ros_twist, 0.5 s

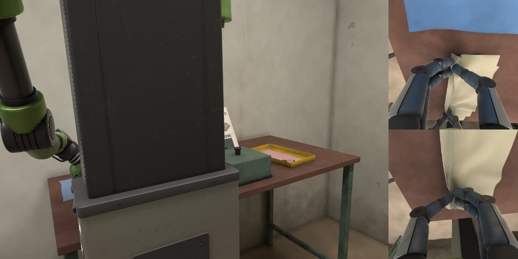R 381 74 25, 0 -1 -100, 1 -100 1, 0, tips 0 -8 143, 12 8 145, -12 8 145. L 562 73 24, 0 1 -100, 1 -100 -1, 0, tips 0 6 142, 12 -7 144, -12 -7 144. Base. Camera -542 132 474, 88 -42 -20, -44 -90 -4

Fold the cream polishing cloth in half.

right_twist: {linear: {x: 0.000, y: 0.024, z: 0.018}, angular: {x: 0.00, y: 0.00, z: 0.00}}
right_gripper: {position: 0.029}
right_thumb: {thumb_x: 0.000, thumb_y: -0.022, thumb_z: 0.003}
right_index: {index_x: 0.000, index_y: 0.021, index_z: 0.002}
right_middle: {middle_x: 0.000, middle_y: 0.021, middle_z: 0.003}
left_twist: {linear: {x: -0.001, y: 0.024, z: 0.019}, angular: {x: 0.00, y: 0.00, z: 0.00}}
left_gripper: {position: 0.028}
left_thumb: {thumb_x: 0.000, thumb_y: 0.025, thumb_z: 0.004}
left_index: {index_x: 0.000, index_y: -0.022, index_z: 0.002}
left_middle: {middle_x: 0.000, middle_y: -0.022, middle_z: 0.003}
cmd_vel: {linear: {x: 0.000, y: 0.000}, angular: {z: 0.000}}
